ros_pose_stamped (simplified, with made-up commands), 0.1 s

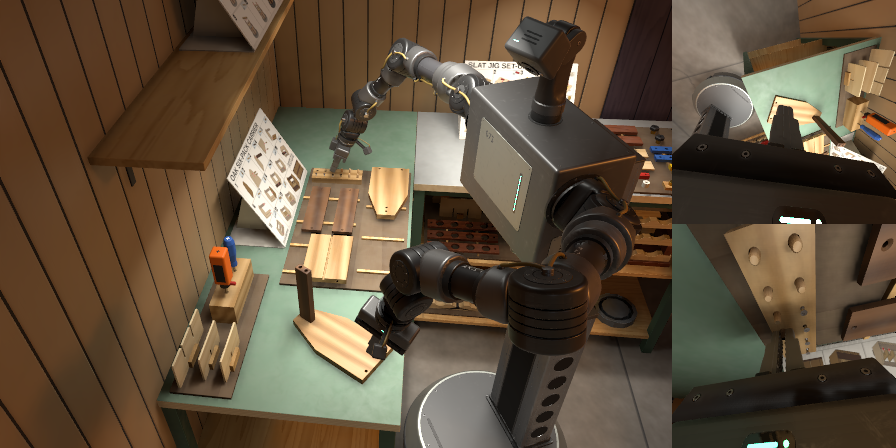R 309 -779 47, 35 -15 -93, 40 92 1, 6. L 499 223 310, 20 -23 -95, 63 -72 31, 0. Base. Camera 745 920 1264, -19 -74 -65, -96 27 -3
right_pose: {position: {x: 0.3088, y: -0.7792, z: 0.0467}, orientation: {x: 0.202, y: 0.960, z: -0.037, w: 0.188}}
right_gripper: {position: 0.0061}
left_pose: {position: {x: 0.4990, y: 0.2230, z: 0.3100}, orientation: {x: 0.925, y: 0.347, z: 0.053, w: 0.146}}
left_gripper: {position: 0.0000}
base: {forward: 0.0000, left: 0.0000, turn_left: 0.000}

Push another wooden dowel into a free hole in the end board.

right_pose: {position: {x: 0.3089, y: -0.7794, z: 0.0545}, orientation: {x: 0.202, y: 0.960, z: -0.037, w: 0.188}}
right_gripper: {position: 0.0000}
left_pose: {position: {x: 0.4991, y: 0.2229, z: 0.3099}, orientation: {x: 0.925, y: 0.347, z: 0.053, w: 0.146}}
